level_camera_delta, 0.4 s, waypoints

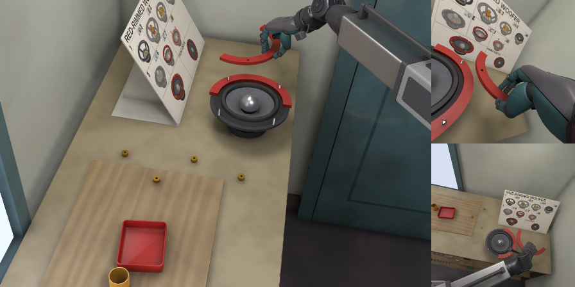R 221 912 1324, -8 100 5, -78 -10 62, 19, tips 15 35 121, 24 69 123, 6 69 122, -8 28 65, -17 31 56. Base. Camera 1059, 5 70 72, 100 -7 0

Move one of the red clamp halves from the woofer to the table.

R536526559499471501485t502517493i499491498m500491497r500500498l500500501 B500500500
